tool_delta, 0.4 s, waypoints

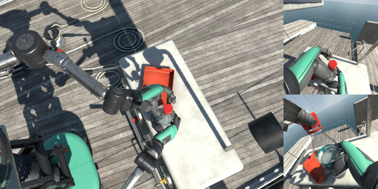R 85 948 268, -16 49 86, 98 1 17, 61, tips 15 5 124, 21 79 125, 4 82 125, -13 84 122, -28 78 109. L 86 800 252, 54 78 -31, -49 -1 -87, 45, tips 14 -17 124, 24 -77 126, 6 -77 125, -10 -40 61, -21 -40 56. Camera 1065, 0 94 35, 100 0 0

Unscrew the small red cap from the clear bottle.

R501498498511500494485t501529497i500484497m500489497r500496500l502497500 L501498497453500559499t501500501i500500500m500500500r500501504l500500503
